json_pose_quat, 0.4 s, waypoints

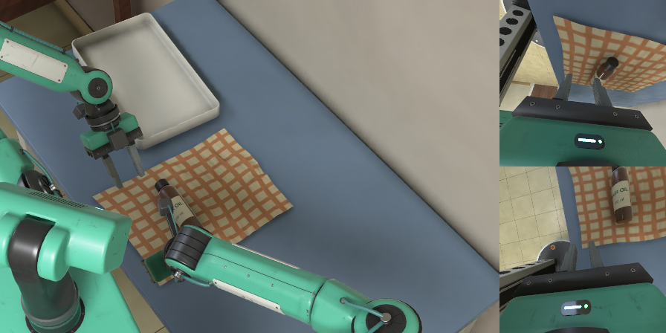R 289 199 99, -7 49 -87, 99 13 -1, 24. L 309 415 92, 9 -56 -82, 99 14 1, 41. Camera 10 -555 1503, 31 50 -81, 88 -47 4
{"right": {"position": [0.289, 0.199, 0.099], "rotation": [0.196, -0.638, -0.725, -0.169], "gripper": 0.024}, "left": {"position": [0.309, 0.415, 0.092], "rotation": [0.227, 0.627, 0.720, -0.191], "gripper": 0.041}}

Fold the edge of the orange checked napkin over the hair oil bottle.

{"right": {"position": [0.292, 0.230, 0.077]}, "left": {"position": [0.266, 0.427, 0.077], "rotation": [0.197, 0.635, 0.728, -0.166], "gripper": 0.025}}
